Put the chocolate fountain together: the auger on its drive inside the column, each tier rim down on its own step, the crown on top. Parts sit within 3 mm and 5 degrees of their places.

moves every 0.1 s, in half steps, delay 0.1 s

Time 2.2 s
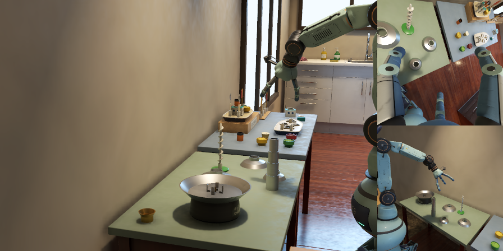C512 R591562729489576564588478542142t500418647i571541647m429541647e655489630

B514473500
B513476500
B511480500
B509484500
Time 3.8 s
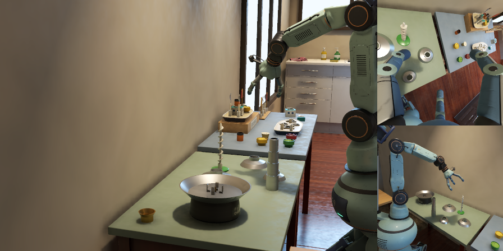C512 R580563746484575564583476550123t500430647i560535647m440535647e646489645

R481514507508468494500t500506500i490495500m510495500
R478516507511466493500t500505500i490494500m510494500
R476516506511464493500t500506500i489494500m511494500
R475516508512464492500t500507500i490494500m510494500
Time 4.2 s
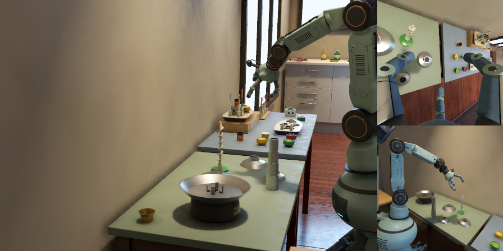C512 R575567747471572563567468567100t500438647i548528647m452528647e645489646

R477516509515466492500t500508500i490494500m510494500
R478518507518468492500t500509500i490494500m510494500
R476518506519468490500t500509500i490494500m510494500
R475518508519468490500t500509500i490494500m510494500
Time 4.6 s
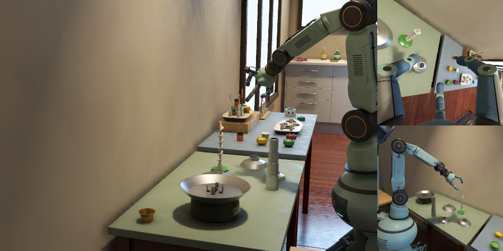C512 R569570749460566563545454576074t500449647i536521647m464521647e642490648

R475516508522470490500t500511500i496497500m504497500
R475518508523470488500t500512500i495497500m504497500
R476516506523472485500t500512500m503498500
R476514506523474483500t500503500i494497499m507497499
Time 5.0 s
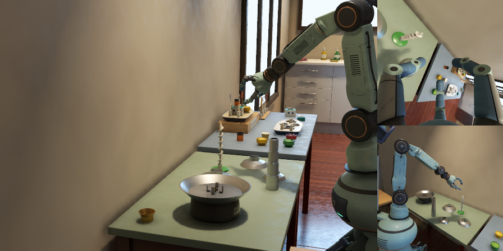C512 R563574750452560564523438575054t500463647i530517647m470517647e639490652

R479514506520476480500t500510497i484491494m517491494
R479514506520478477500t500505499i495497499m505497499
R479514506516478475500t500502501i504503502m495503502
R479512506515476473500i509505503m491505503
